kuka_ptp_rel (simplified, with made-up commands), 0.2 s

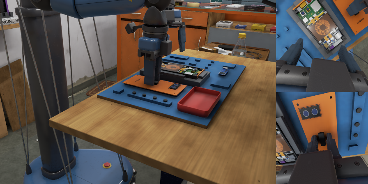R joints -14 6 91 0 -98 14, 462 -118 34, -2 0 -100, 0 -100 0, 26. L joints -20 -7 111 11 -83 -27, 434 42 85, 28 -30 -91, -74 -67 0, 94. Torso joints 845. Base. Camera 771 -738 296, -45 79 -40, 86 50 2

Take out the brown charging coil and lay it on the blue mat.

R: PTP_REL {A1 -0.11, A2 -0.24, A3 0.75, A4 -0.15, A5 -0.24, A6 0.10}
L: PTP_REL {A1 -0.11, A2 1.29, A3 -1.04, A4 -0.03, A5 -1.36, A6 -1.53}
L: GRIP(57.5)
